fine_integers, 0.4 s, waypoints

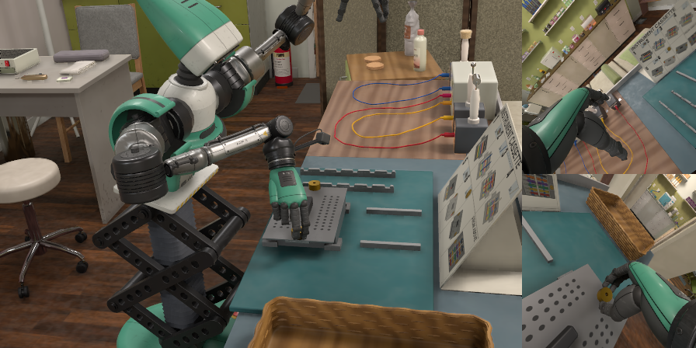R 474 -271 70, 0 0 -100, 52 -85 0, 25, tips 15 24 124, 24 65 126, 5 63 126, -10 42 56, -22 41 51. L 482 281 409, 0 0 -100, -100 0 0, 96, tips 15 12 123, 21 -106 124, 4 -106 125, -13 -107 122, -28 -104 102. Base. Camera 894 -1365 765, -37 82 -43, 92 38 -8
47377,-27056,7019,30235,8461,-18,2498,1456,2446,12414,2446,6546,12600,527,6342,12559,-1010,4160,5602,-2180,4133,5096,48169,28110,40885,22217,-22185,-5,9600,1509,1203,12307,2107,-10567,12423,401,-10620,12530,-1250,-10691,12154,-2809,-10439,10221,0,0,0

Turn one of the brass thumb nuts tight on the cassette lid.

47371,-27090,6961,23935,20332,-87,3814,1537,2077,12414,2440,7367,12554,572,7344,12546,-1007,4081,5902,-2129,3982,5443,48052,28045,40949,22224,-22194,3,9600,1509,1203,12307,2107,-10567,12423,401,-10620,12530,-1250,-10691,12154,-2809,-10439,10221,-3,7,6
